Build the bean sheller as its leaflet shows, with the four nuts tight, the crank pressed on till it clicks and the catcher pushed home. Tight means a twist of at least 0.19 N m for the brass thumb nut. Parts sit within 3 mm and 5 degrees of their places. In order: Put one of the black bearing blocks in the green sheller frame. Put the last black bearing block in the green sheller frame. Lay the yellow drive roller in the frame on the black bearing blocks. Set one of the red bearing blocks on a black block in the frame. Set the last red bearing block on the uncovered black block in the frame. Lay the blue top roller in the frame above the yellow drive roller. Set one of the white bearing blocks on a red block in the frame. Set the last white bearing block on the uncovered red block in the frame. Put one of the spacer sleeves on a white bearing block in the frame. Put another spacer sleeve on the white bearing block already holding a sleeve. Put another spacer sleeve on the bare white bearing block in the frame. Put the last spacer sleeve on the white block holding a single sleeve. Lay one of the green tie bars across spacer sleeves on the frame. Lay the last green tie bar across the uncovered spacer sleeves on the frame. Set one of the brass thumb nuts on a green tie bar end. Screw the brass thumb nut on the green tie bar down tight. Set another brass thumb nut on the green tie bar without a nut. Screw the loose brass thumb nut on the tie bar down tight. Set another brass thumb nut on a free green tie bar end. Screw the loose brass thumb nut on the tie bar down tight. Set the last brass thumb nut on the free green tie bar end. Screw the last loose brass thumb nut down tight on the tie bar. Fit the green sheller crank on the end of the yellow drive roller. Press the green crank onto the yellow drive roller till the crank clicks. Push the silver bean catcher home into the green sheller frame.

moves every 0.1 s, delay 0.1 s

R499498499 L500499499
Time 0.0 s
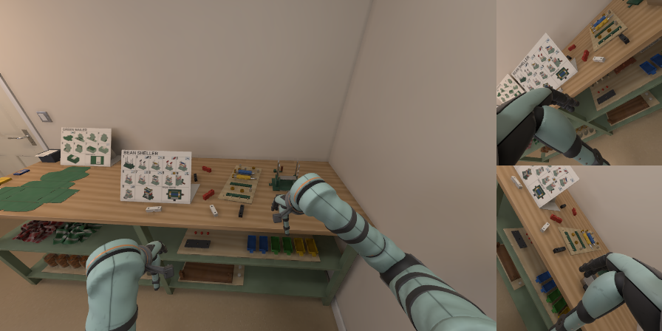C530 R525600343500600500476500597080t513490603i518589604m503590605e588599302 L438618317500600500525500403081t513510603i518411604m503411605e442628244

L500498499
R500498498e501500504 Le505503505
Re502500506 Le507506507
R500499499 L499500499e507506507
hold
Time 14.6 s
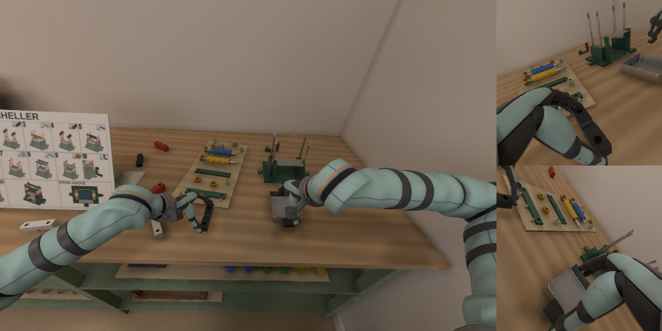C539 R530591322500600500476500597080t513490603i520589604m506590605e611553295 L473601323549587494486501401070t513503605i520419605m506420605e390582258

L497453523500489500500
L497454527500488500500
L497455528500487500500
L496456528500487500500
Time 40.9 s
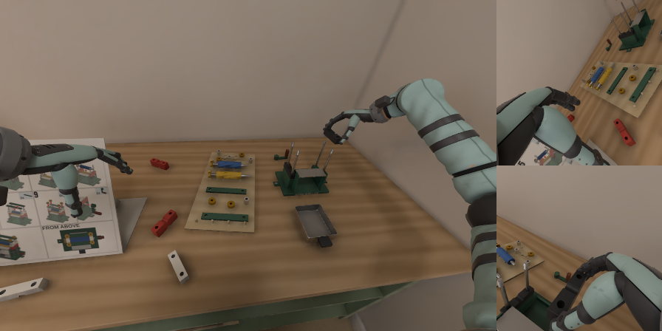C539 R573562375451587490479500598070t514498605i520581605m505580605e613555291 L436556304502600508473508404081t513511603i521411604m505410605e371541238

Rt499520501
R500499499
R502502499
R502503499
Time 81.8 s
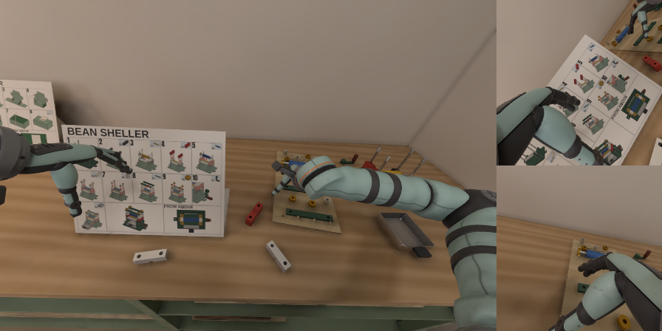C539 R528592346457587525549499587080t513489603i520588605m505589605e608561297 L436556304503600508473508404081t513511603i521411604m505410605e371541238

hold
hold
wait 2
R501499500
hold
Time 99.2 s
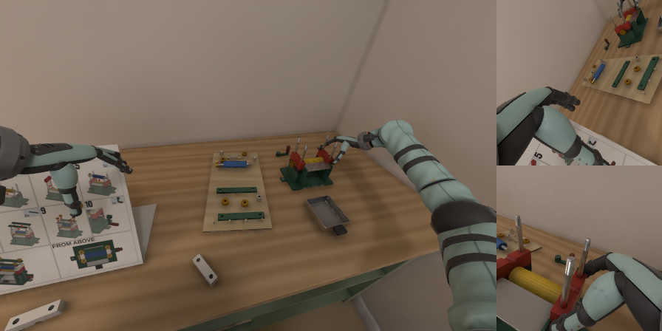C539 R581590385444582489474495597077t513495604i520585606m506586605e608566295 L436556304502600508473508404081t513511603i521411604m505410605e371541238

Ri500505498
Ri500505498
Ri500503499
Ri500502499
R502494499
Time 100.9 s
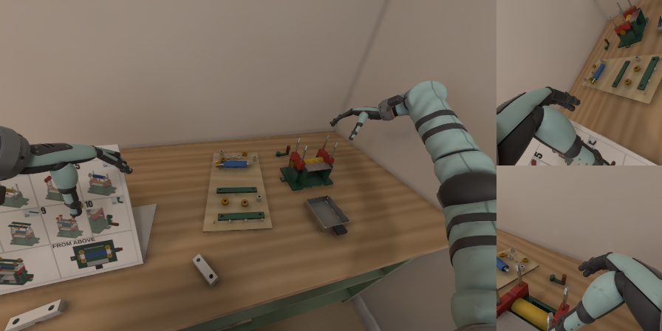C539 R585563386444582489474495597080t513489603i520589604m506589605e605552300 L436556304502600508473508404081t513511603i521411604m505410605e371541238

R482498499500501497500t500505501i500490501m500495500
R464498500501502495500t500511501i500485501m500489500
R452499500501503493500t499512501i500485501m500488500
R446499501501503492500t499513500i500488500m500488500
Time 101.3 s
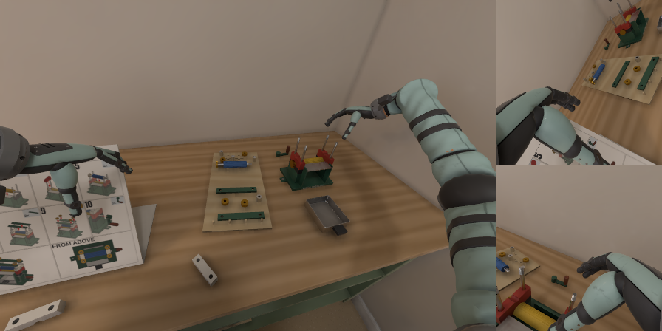C539 R578563386448585490476496597075t513494604i520580605m506584605e605553299 L436556304502600508473508404081t513511603i521411604m505410605e371541238

R443500501501502491500t500511500i500494500m500489500e487497510
R443500502501502491500t500505500i500496500m500495500
R444499502502503492500t500505500m500495500
R443499501502503492500t500504500i500497500m500499500
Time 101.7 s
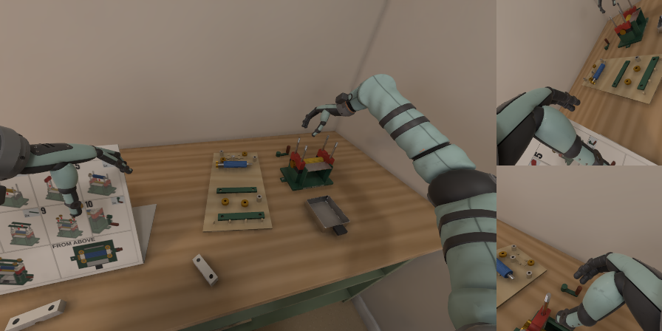C539 R554564387459591493479498598050t513507605i520569605m505571605e601552303 L436556304502600508473508404081t513511603i521411604m505410605e371541238

R443499501502503491500t500501500i500499500m500498500
R443500501501503491500t500503500i500499500m500498500
R444503501501503491500t500499500i500501500m500499500
R445506501502503491500t500500499
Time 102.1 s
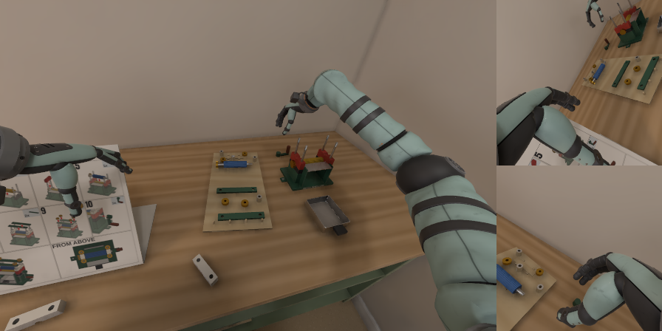C539 R529565389472596497483499599046t513510605i520568605m505569605e587550311 L436556304502600508473508404081t513511603i521411604m505410605e371541238

R448514501502503491500t500499500
R451522501501503491500
R456531501501503491500
R461538500501503491500
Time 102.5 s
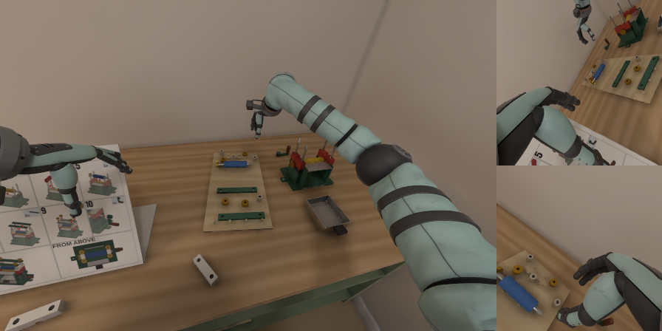C539 R507572390486599499488499599046t513510604i520568605m505569605e568549317 L436556304502600508473508404081t513511603i521411604m505410605e371541238

R466542500501502492500
R472543500500502493500
R484540500500502495500
R495534499
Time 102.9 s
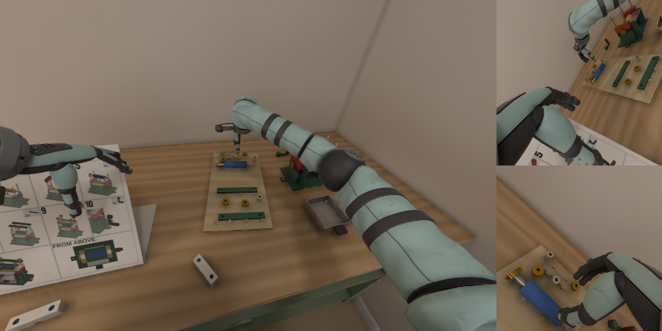C539 R491590391498600500491500600046t513510605i520568605m505569605e550555317 L436556304503600508473508404081t513511603i521411604m505410605e372541238

R500520498
hold
hold
hold
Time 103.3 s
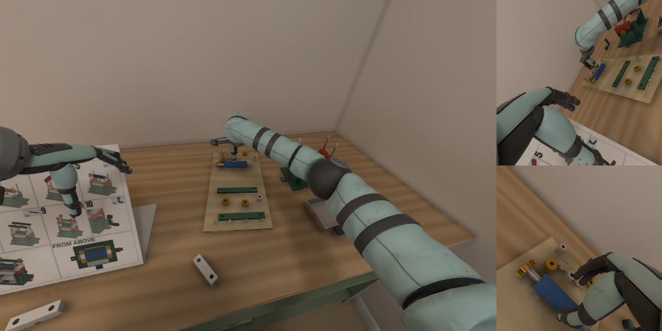C539 R490600391500600500492500600046t513510605i520568605m505569605e547559316 L436556304503600508473508404081t513511603i521411604m505410605e371541238

hold
hold
R503498500
hold
hold
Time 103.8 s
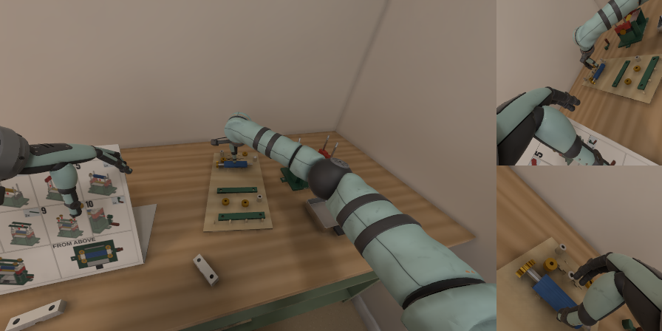C539 R490600391500600500492500600046t513510605i520568605m505569605e547559316 L436556304503600508473508404081t513511603i521411604m505410605e372541238

hold
R502510499t500501500m500499500
R502522499t500506500i500497500m500497499
R502523499t500502500i500498500m500497500
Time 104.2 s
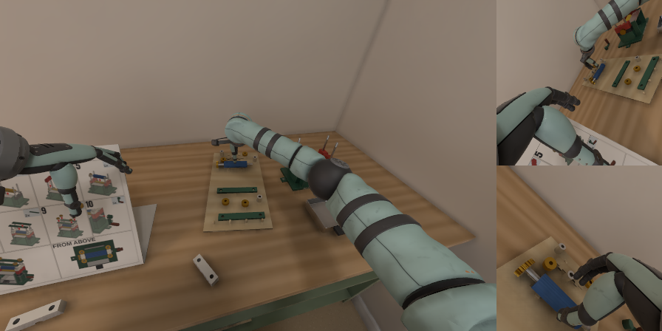C539 R490602391500600500492500600046t513510605i520568605m505569606e547560316 L436556304503600508473508404081t513511603i521411604m505410605e372541238

R502518499t500503500m500498500
R501510498t500508499i500496500m500496500
Rt500502500i500499500m500499500
Rt500499500
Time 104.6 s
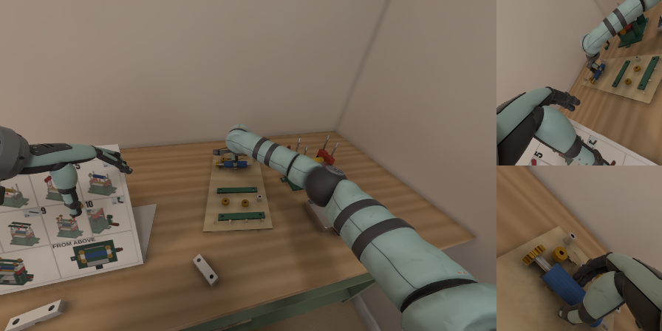C539 R490610391500600500492500600039t513514604i520566605m505565605e547564315 L436556304503600508473508404081t513511603i521411604m505410605e372541238

hold
Rt500502500i500497500m500497500
Rt500505500i500495500m500495500
Ri500495500m500495500
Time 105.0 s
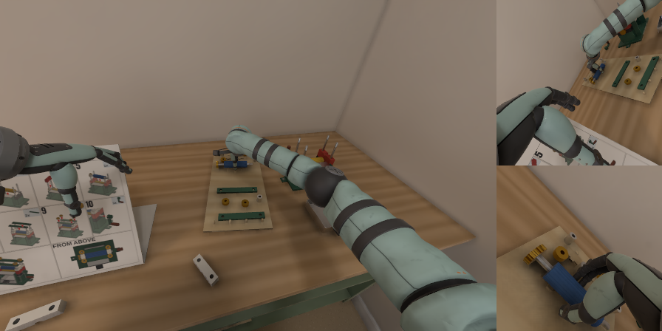C539 R490610391500600500492500600037t513514604i520565605m505564605e547564316 L436556304503600508473508404081t513511603i521411604m505410605e372541238

Rt500504500i500495500m500495500
Rt500504500i500495500m500495500
Rt500504500i500495500m500495500
Rt500499500i500495500m500499500
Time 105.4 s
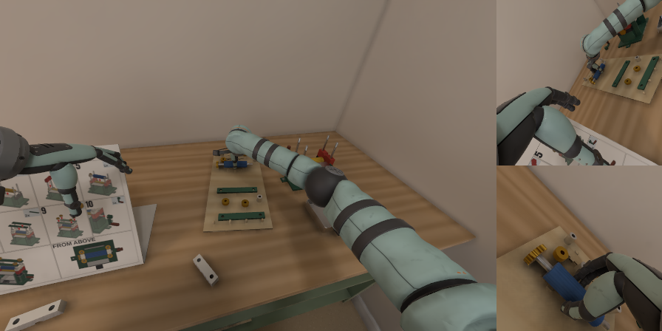C539 R490610391500600500492500600026t513519605i520558605m505558605e547564316 L436556304503600508473508404081t513511603i521411604m505410605e372541238

Rt500504499i500499499m500498499
Rt501510498i499497499m500496498
Rt501516496i499495498m500493497
R502496498i499494499
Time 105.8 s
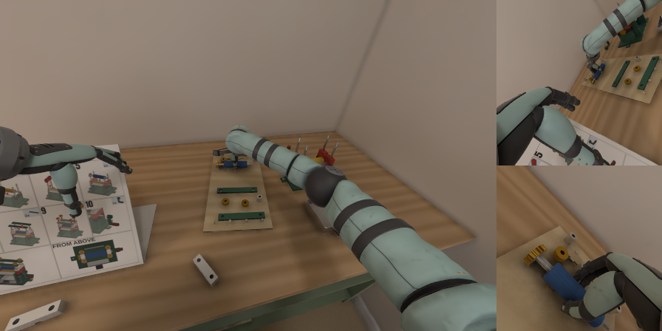C539 R490610391500600500492500600024t513520604i520557605m505557605e547564316 L436556304503600508473508404081t513511603i521411604m505410605e372541238

R502487499t501515496i499492498m499492498
R502475499e500486502
R504461498
R508450497499499500500
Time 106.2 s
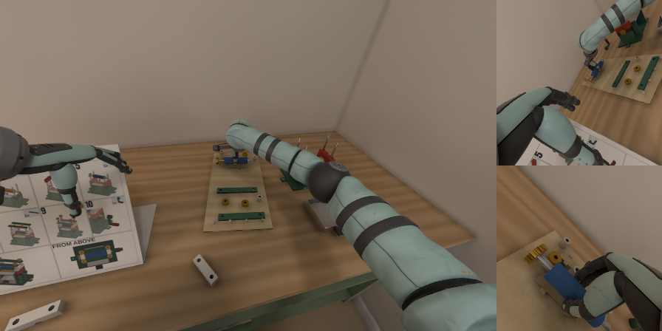C539 R491603391500600500492500600022t513521604i520557605m505556605e547561316 L436556304503600508473508404081t513511603i521411604m505410605e372541238

R518449497497498500500
R528452496495498499500
R534454495494497499500
R537456495493497499500
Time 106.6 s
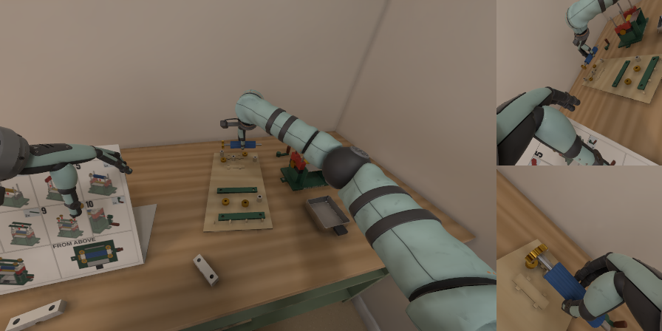C539 R499583390501600495490505599022t513521604i520557605m505556605e554552318 L436556304503600508473508404081t513511603i521411604m505410605e372541238

R541460494493497499500
R545465494493497499500
R549472493493497499500
R552479493493497499500
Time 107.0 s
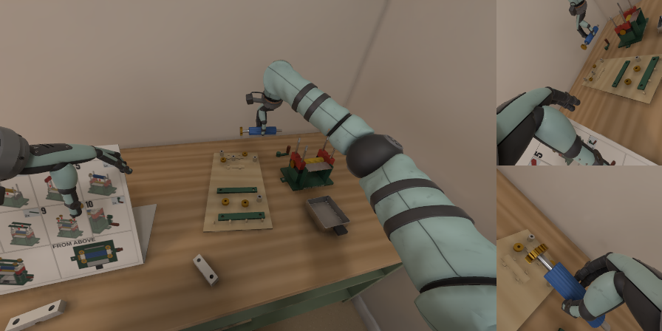C539 R517567388503599485485515598022t513521604i520557605m505556605e564544317 L436556304503600508473508404081t513511603i521411604m505410605e371541238

R555487493493497499500
R556492492493497499500
R556495492493498498500
R556495492493498498500
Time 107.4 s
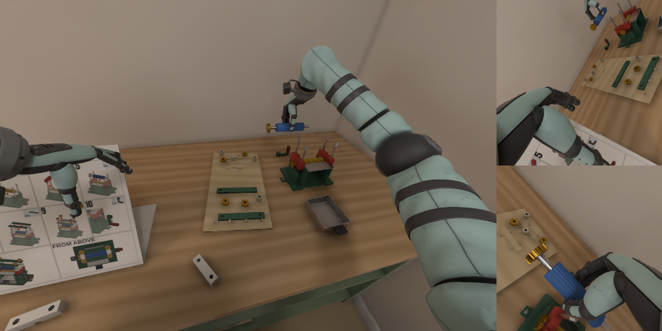C539 R541562385505597476481525595022t513521604i520557605m505556605e577541314 L436556304503600508473508404081t513511603i521411604m505410605e371541238

R556495492494497499500
R552499493494497499500
R533516495
R512533497e513515496
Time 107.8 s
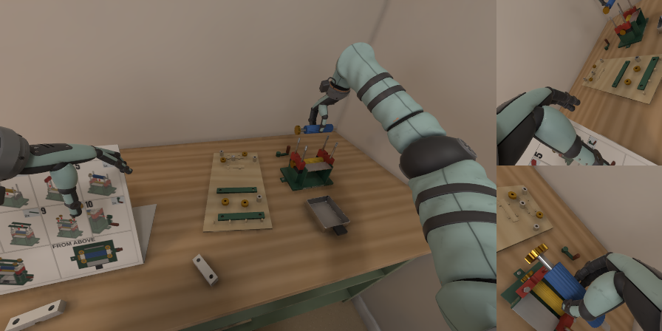C539 R563562382507594468478533592022t513521604i520557605m505556605e586540311 L436556304503600508473508404081t513511603i521411604m505410605e371541238

R502539498499500499500t500514496m500493497
R500535498
R499524498
R500512498
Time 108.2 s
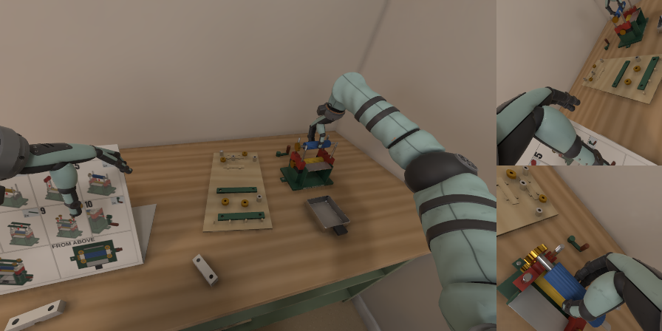C539 R565578381508594466478535591022t513521604i520557605m505556605e592548308 L436556304503600508473508404081t513511603i521411604m505410605e371541238

R500504498
hold
hold
hold
hold
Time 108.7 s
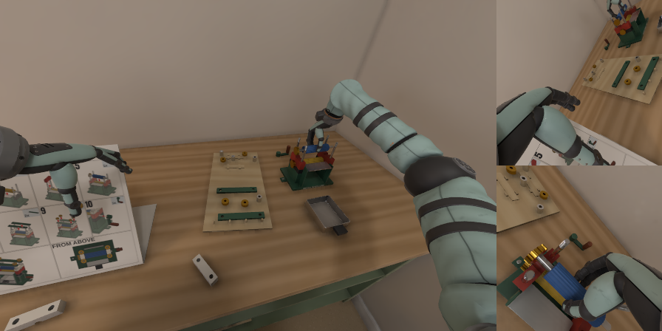C539 R565581381508594466478534591022t512521604i520557605m505556605e593550308 L436556304503600508473508404081t513511603i521411604m505410605e371541238

hold
R499497498
R498497498
hold
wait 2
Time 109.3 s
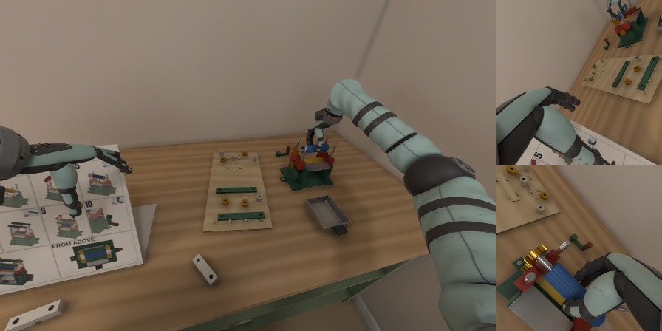C539 R564581381508594467478534591022t512521604i520557605m505556605e592550308 L436556304503600508473508404081t513511603i521411604m505410605e371541238

R501499498501499501500
R501500497
R500503498
R500507498
R500510498
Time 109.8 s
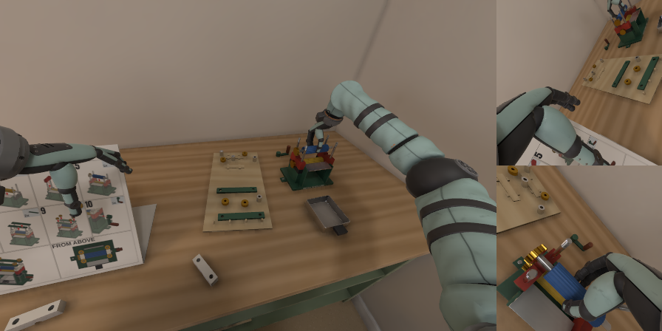C539 R565582381508594467477534591022t512521604i520557605m505556605e593550308 L436556304502600508473508404081t513511603i521411604m505410605e371541238

R500510499
R499509499
R500508498
R500504498
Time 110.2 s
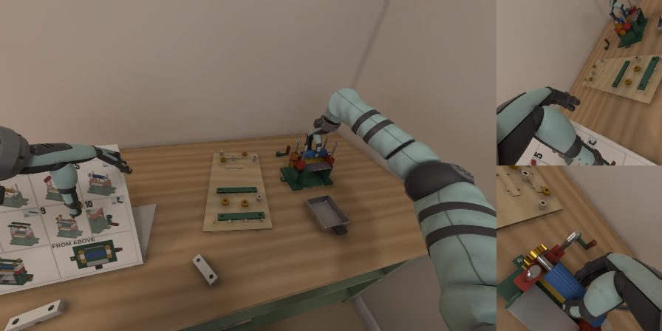C539 R565587381508594467477534591022t512521604i520557605m505556605e594553307 L436556304503600508473508404081t513511603i521411604m505410605e371541238

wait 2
Rt500507499i500497500m500496499
Rt501500500i500500501m500499500
Rt500499500i500501500m500501500
Rt500499500i500502500m500502500
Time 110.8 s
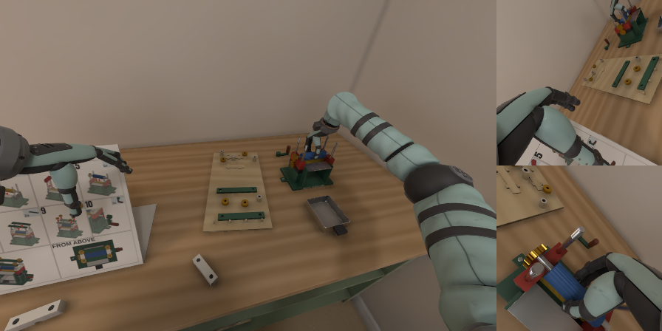C539 R565589381508594467477534591024t512520604i520557606m505557605e594554307 L436556304503600508473508404081t513511603i521411604m505410605e371541238

Rt500498500m500502500
Rt500498500i500503500m500503500
Rt500493500i500506500m500507500
Rt500495500i500506500
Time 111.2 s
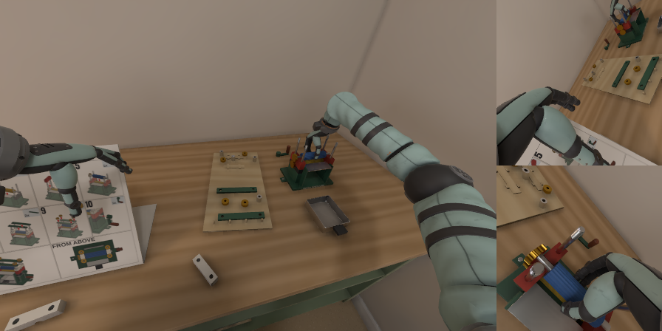C539 R565589381508594467477534591028t512518604i520559606m505559606e594554307 L436556304503600508473508404081t513511603i521411604m505410605e371541238

hold
hold
hold
hold
R500491499
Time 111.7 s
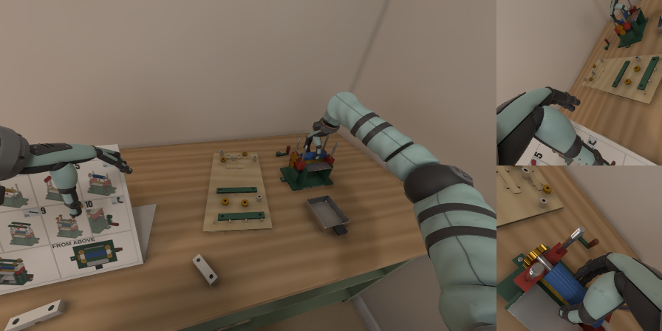C539 R565589381508594467477534591039t512513604i520565606m505565606e594554307 L436556304503600508473508404081t513511603i521411604m505410605e371541238

R500478499
R500464498
R500453498
R494451495500500501500
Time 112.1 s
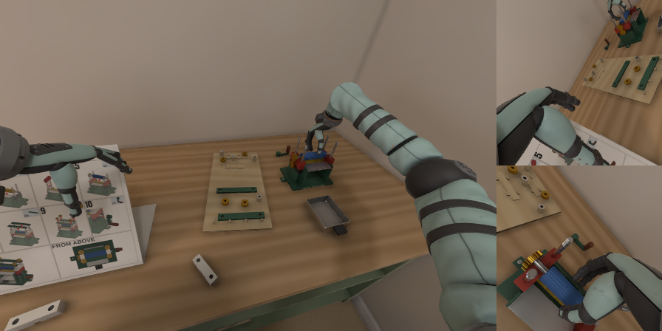C539 R565580381507594467477534591039t512513604i520565606m505565606e593550308 L436556304502600508473508404081t513511603i521411604m505410605e371541238

R484458490501500502500
R473473485501500503500
R461488479502500505500
R455498475502500507500
